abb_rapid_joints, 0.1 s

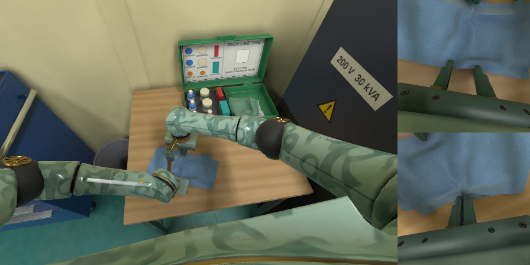R joints 52 3 -81 56 78 -87 -75, 452 -21 33, -1 0 -100, 42 91 0, 2. L joints 57 16 -115 95 42 -70 103, 342 19 16, 34 -16 -93, -43 -90 0, 40. Torso joints 442. Base. Head -11 56. Camera 105 -14 687, 55 -11 -83, -20 -98 0
T_ROB_R: MoveAbsJ [52.4,3.1,-80.6,55.7,78.1,-87.1,-74.9], vmax, fine, tool0;
T_ROB_R: g_MoveTo 2.2;
T_ROB_L: MoveAbsJ [57.5,16.0,-115.4,95.1,42.5,-69.6,103.0], vmax, fine, tool0;
T_ROB_L: g_MoveTo 40.1;
Set_torso [442.1];
Set_base [0.0,0.0,0.0];
Set_head [-11.4,56.2];

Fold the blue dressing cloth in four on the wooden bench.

T_ROB_R: MoveAbsJ [52.2,3.8,-80.6,56.5,78.0,-87.0,-74.9], vmax, fine, tool0;
T_ROB_R: g_MoveTo 5.0;
Set_base [-0.1,0.1,0.0];
Set_head [-11.3,56.2];
